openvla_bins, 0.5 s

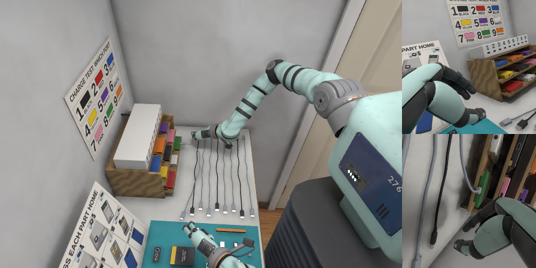R -16 -2 1163, -25 -13 96, -95 22 -22, 8, tips 13 25 104, 13 54 106, 5 37 62. L -11 283 751, -17 -1 99, 84 52 15, 26, tips 13 -20 104, 18 -58 105, 4 -58 105. Base. Camera 875, 0 -70 -71

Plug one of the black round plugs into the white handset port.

131 134 144 131 167 168 26 128 128 128 128 128 128 128 128 128 128 128 128 128 128 128 83 128 128 128 128 128 128 128 128 128 128 128 128
